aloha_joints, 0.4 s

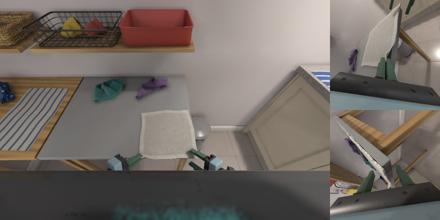R joints 23 57 -70 126 -42 -27 9, 312 -123 2, 66 62 -43, -54 0 -84, 60. L joints -16 27 -19 132 -149 30 90, 304 110 30, 67 -61 -43, -54 -1 -84, 3. Torso joints 485. Base. Head 0 52. Camera 131 0 580, 62 0 -79, 0 -100 0
[-0.274, 0.470, -0.340, 2.300, -2.597, 0.527, 1.567, 0.03, 0.403, 1.003, -1.227, 2.191, -0.737, -0.464, 0.163, 0.55, 0.485, 0.000, 0.000, 0.000, 0.000, 0.908]

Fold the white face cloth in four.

[-0.273, 0.471, -0.340, 2.298, -2.596, 0.526, 1.566, 0.03, 0.396, 0.998, -1.223, 2.181, -0.748, -0.458, 0.169, 0.55, 0.485, 0.000, 0.000, 0.000, 0.000, 0.906]
